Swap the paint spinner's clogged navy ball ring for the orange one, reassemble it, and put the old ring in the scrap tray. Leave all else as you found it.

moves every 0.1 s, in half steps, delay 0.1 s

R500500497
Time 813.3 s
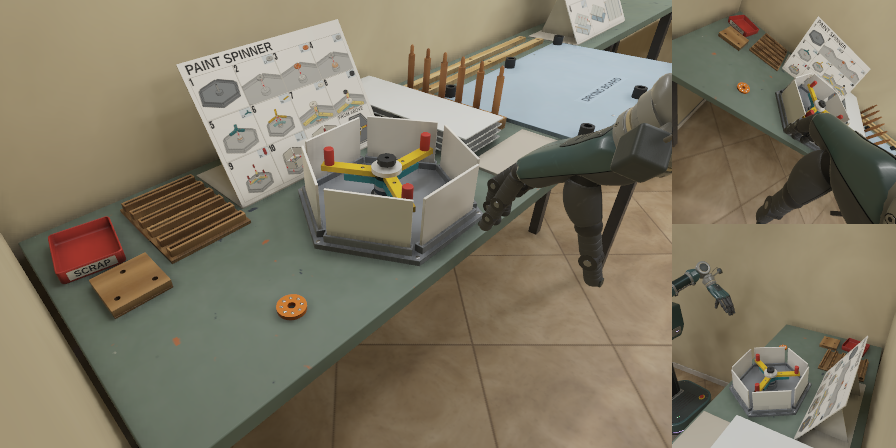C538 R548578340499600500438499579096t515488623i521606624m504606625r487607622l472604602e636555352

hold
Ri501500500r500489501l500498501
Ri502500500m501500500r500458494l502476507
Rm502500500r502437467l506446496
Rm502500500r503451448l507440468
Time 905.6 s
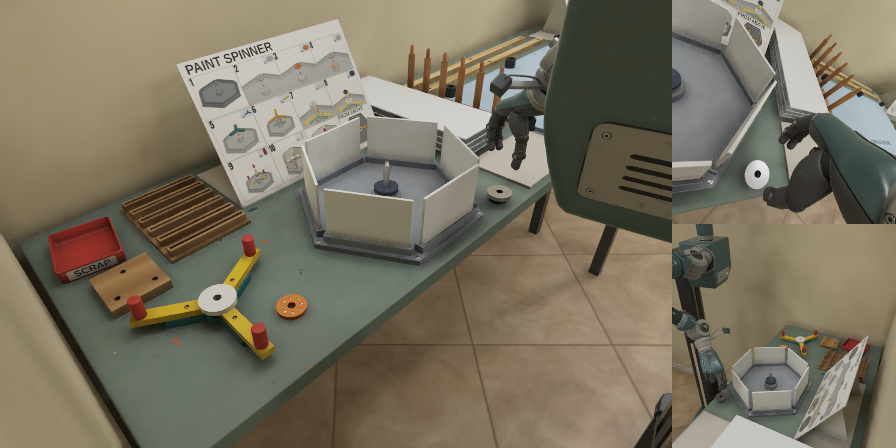C538 R574606443501600500477500597061t515509625i524584625m507585626r490540562l478539556e638502418

R417446499500470503500r500500502l501500502
R392476500499470501500r500499503
R384492500500472500500r500500502l501500502
R383500498500472500500r500500502
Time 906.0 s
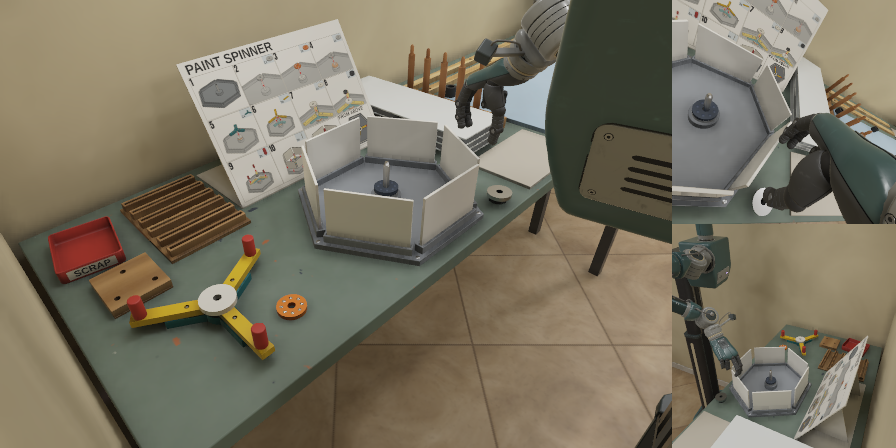C538 R557596442500600500457500590062t515508624i524585625m507585626r490540564l479539558e638499418

R381500497500472500500
R383500495500472500500
R387502497501474501500
R398520497501476501500
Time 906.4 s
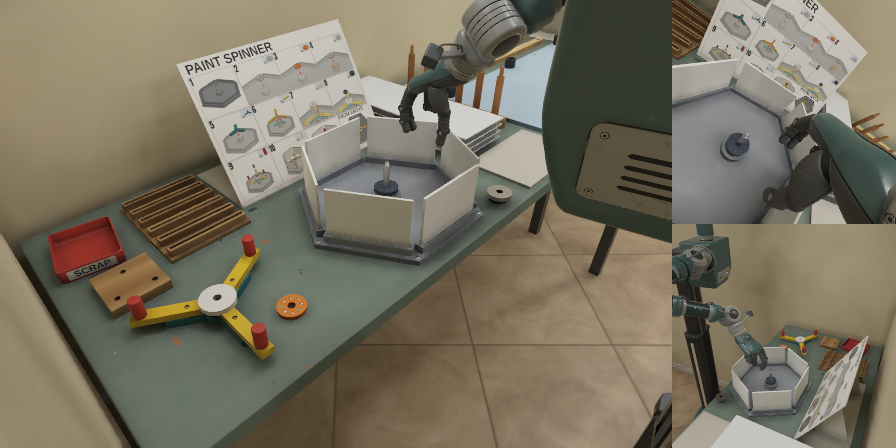C538 R533596442500600499440501580062t515508624i524585625m507585626r490540566l479539559e625512430

R418546498501480501500
R452572496
R483586497e461536512
R500590497
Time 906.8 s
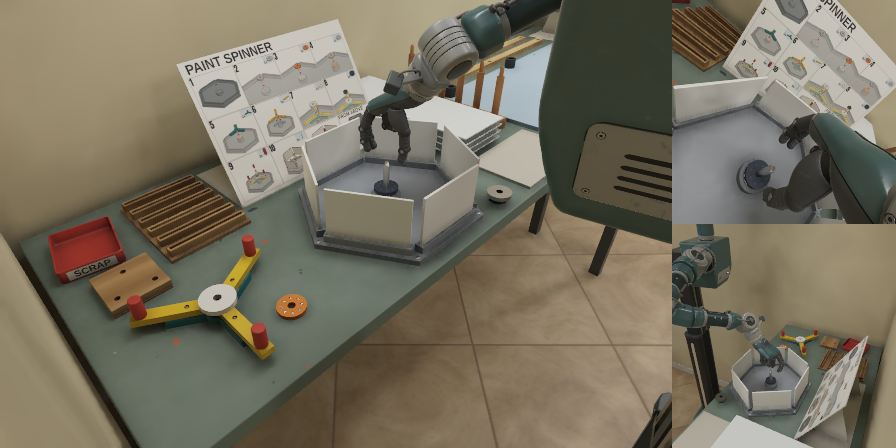C538 R518605442500600500431500572062t515508624i524585625m507585626r490540566l479539559e611524436

R502582496
R503564494500500500500
R500540497
R500518497
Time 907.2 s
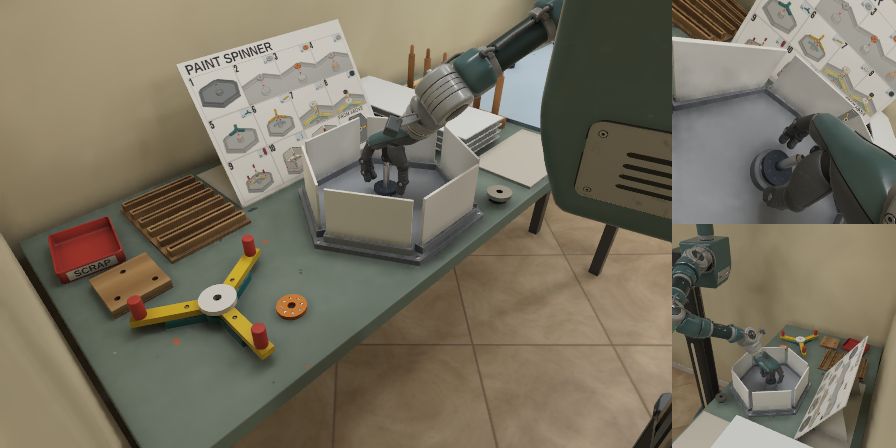C538 R519623442500600500431500572062t515508624i524585625m507585626r490540566l479539559e606531437

hold
hold
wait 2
Rt500503500i500497500m500497500
Rt500505500i500494500m500495500
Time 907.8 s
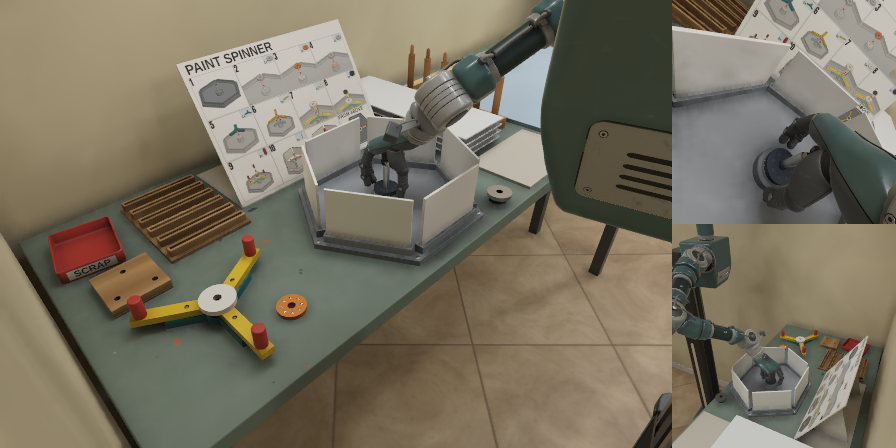C538 R518624442500600500431500572062t515509624i524585625m507585626r490540566l479539559e605532437

Rm500495500
Rt500504500i500495500m500495500
Rt500504500i500495500m500495500
Rt500504500i500495500m500495500
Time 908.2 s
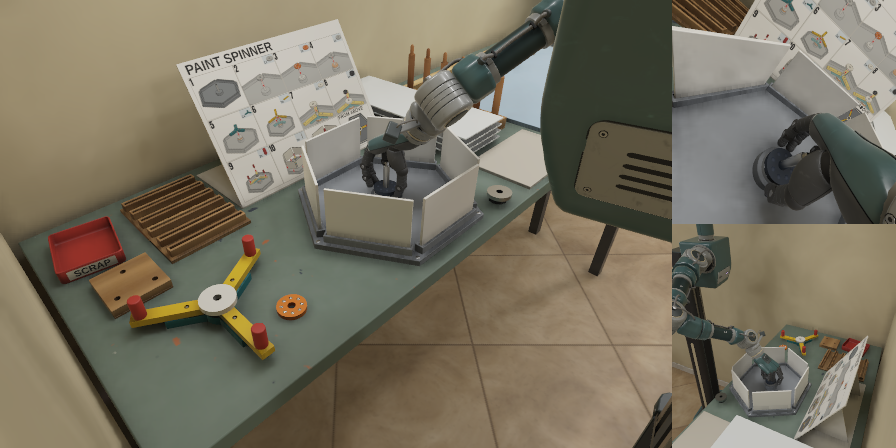C538 R518624442500600500431500572050t515514625i524578625m507579626r490540566l479539559e605532437

Rt500504500i500495500m500494500
Rt499500500i500495500m500494500
Rt500499500i500496500m500499500
R500500497i500498500
Rt501516498i499495499m500492498r500500499l500501499
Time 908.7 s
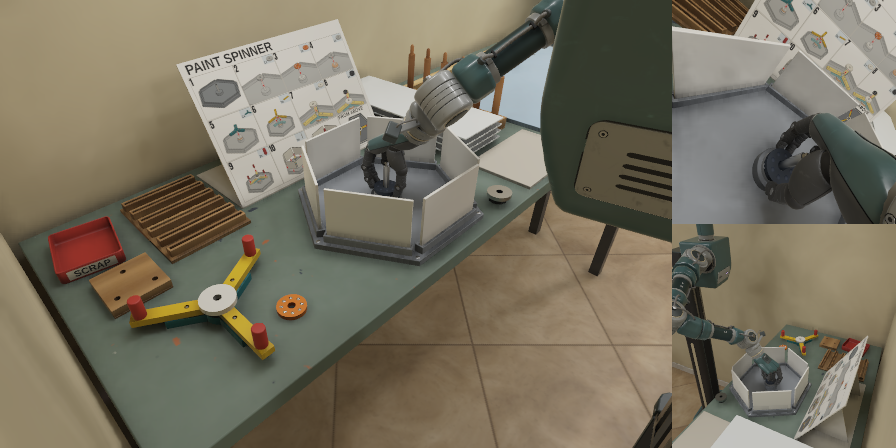C538 R518624442500600500431500572043t515515625i524571625m507574626r490540566l479539559e605532437

Rt502530493i499488497m499485495r500500497l500500498
Rt503539487i498482494m499480492l500500497
Rt501530491i498486496m499484494r500500497l501500497
Rt501527493m500485495r500500497
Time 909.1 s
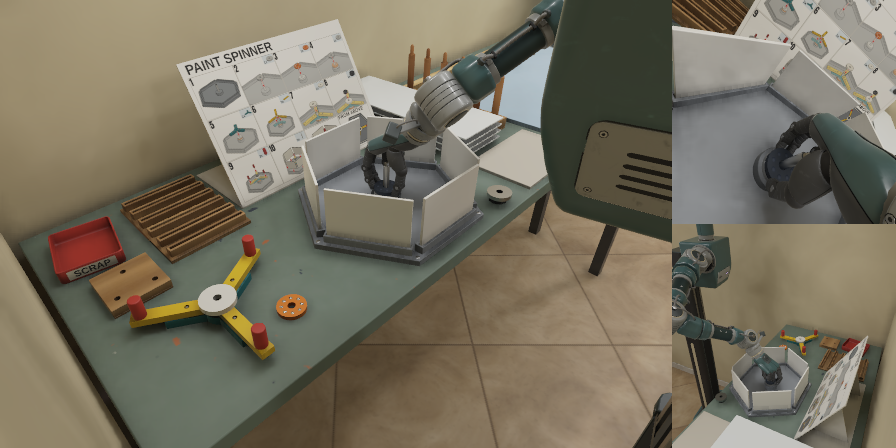C538 R518624442500600500431500572037t516519624i524570625m506573625r490540563l479539557e605532437

Rt501525493i499488497m500486495r500500497l501501498
Rr500500497l500500498
Rr500500497l500500498
hold
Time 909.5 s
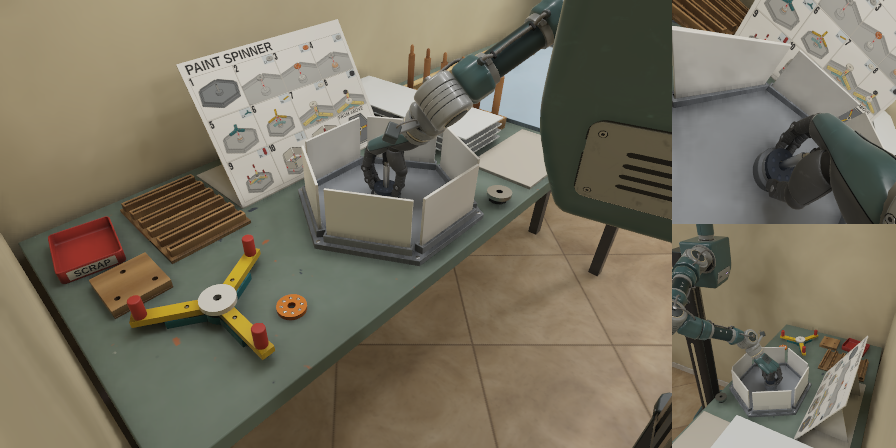C538 R518624442500600500431500572038t516519624i524570625m506573625r490540560l479539554e605532437

Rr500501498l500501498
R501490499
R501482499
R500466497t501527493i498487497m500485495r499501499l500501499
R500452497t501531491i498486496m500484494
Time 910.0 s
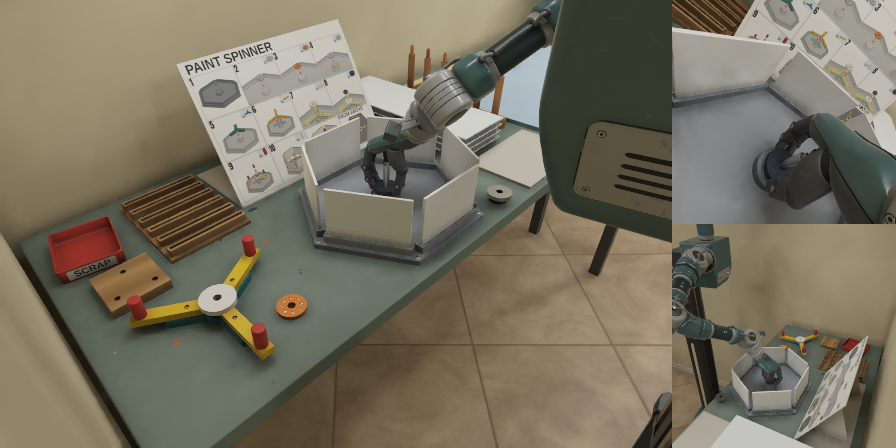C538 R518623442500600500431500572038t516519624i524570625m506573625r491541557l479540552e605531437

R500444497t501535489i497484495m499482493r499501499l500501499
R500436497t502536488i497483495m499481493r500502499
R501436499
R499434499
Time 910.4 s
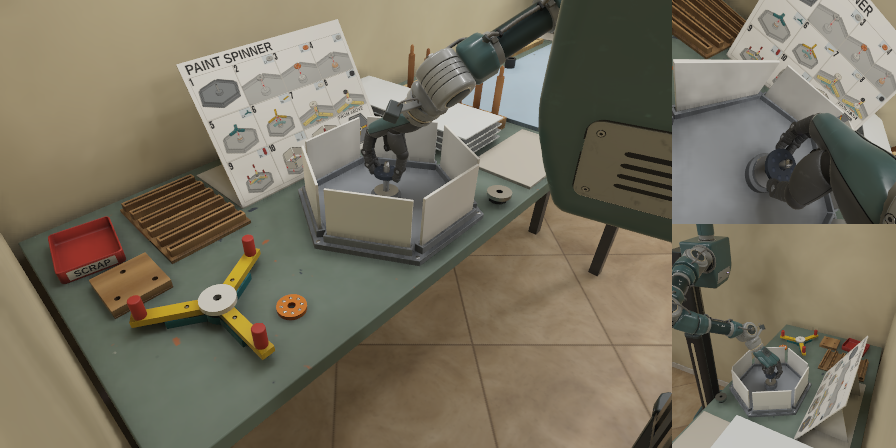C538 R518614442500600500431500572037t515519624i524570625m506573625r490542556l478542551e608527437

R490428498500498500500
R475428494
R441450493500496500500
R407472492e424522525
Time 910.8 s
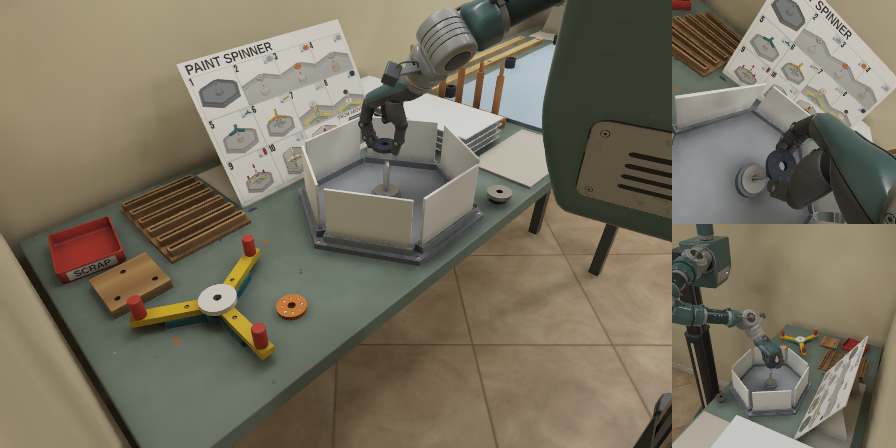C538 R516600442500600500431500572037t514519624i523570625m506573625r490543556l478542551e611523437

R389490490e400534526
R384494491501498499500e395534520
R389500490t503532490i498485496m500482494
R390498488501498501500t503528492i498487496m500484494
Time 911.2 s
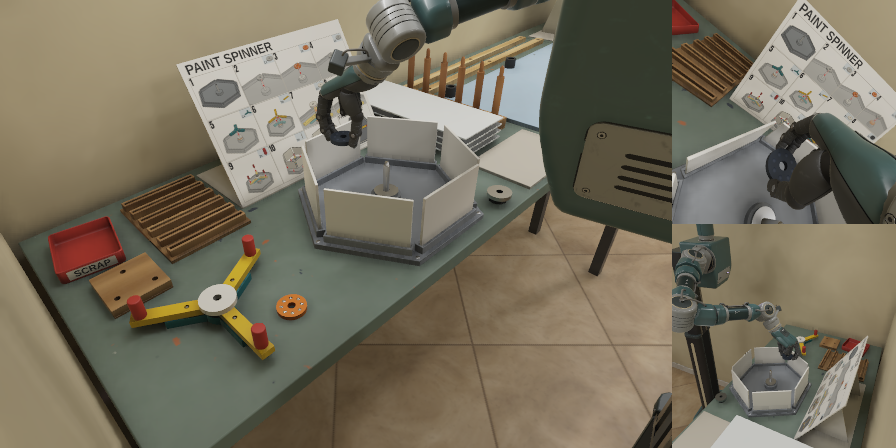C538 R495596441500600500429500571037t514519624i523570625m506573625r490543556l478542551e592529441

R390498488501498501500t504532490i498485496m499482494
R387498488500496500500t504536488i498483495m499481493
R386498490e393512486
R387498488501498501500e396508480
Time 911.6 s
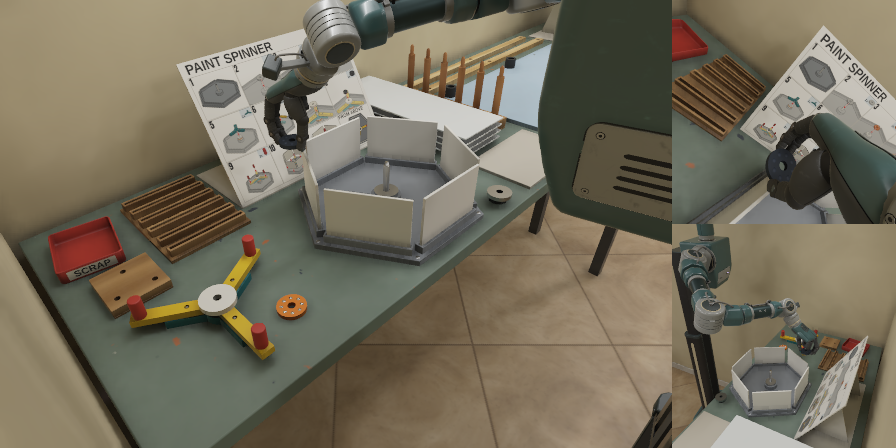C538 R472596439501600500428500569037t514519624i523570625m506573625r490543556l478542551e570535441

R389498490e400508473
R397500490501498501500e403508468
R415498492
R441498493501498501500
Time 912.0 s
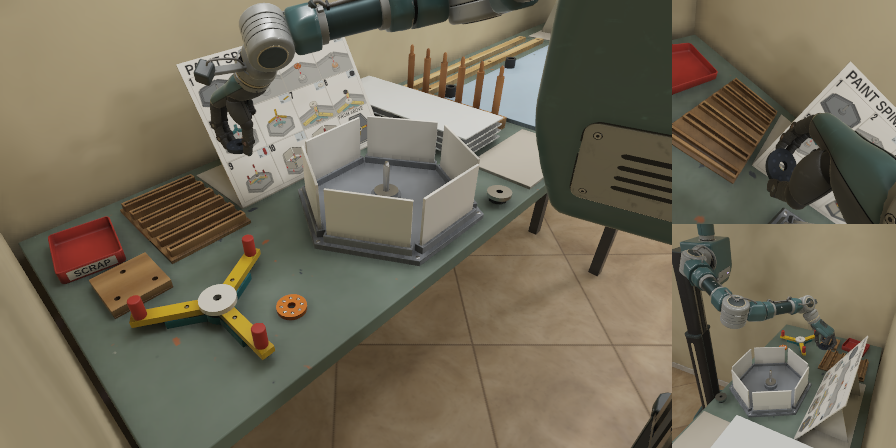C538 R449596437501600500427501568037t514519624i524570625m506573625r490543556l478542551e548536435

R470498495
Rt504533490i498485496m500482494
Rt503525494i498489497m500486495
hold
